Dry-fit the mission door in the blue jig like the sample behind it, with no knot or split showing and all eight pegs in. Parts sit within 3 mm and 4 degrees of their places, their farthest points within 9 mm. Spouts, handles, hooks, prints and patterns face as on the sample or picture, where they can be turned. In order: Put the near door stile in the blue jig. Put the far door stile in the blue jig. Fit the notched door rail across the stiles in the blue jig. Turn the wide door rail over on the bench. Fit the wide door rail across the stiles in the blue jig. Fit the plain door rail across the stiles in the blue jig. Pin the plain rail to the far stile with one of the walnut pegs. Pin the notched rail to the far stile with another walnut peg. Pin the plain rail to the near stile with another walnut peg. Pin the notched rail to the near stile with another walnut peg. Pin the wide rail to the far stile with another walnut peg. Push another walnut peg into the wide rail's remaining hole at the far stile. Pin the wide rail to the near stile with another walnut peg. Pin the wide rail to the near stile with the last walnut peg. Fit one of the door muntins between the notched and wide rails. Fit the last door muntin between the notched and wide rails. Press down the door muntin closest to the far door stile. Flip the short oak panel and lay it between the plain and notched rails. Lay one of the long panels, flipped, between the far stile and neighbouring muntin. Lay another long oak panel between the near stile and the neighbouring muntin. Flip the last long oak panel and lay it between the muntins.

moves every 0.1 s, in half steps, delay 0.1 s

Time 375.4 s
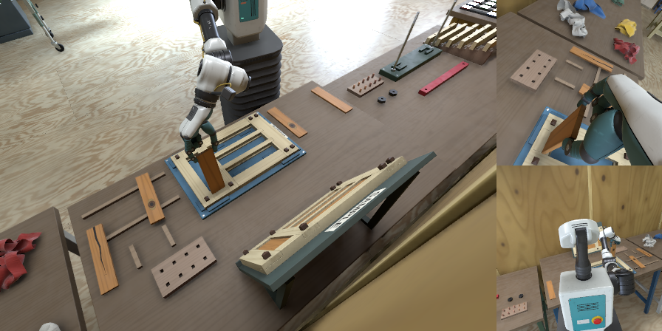C552 R460632366515596478419500442031t515516624i515579625m506544567r490541559l478541553e466621464

R450526577505500503500
R446538578509500506500
R449546575513500507500
R455558568514500509500
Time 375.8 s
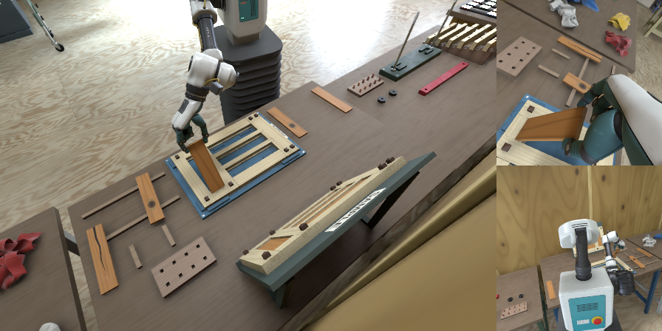C552 R450637380513597481419500442031t515516624i515579625m506544567r490541559l478541553e459635471

R462568561514500509500
R468578552514500509500
R472584543514500509500
R479582532514500511500
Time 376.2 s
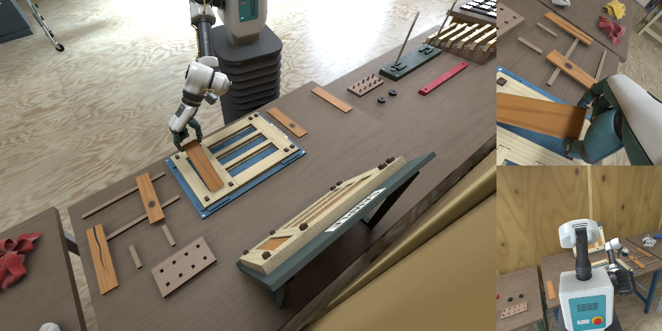C552 R441651392508599490419501442031t515516624i515579625m506544567r490541559l478541553e451646479

R487574522512500509500
R495562515511500506500
R498548510507500506500
R499536506
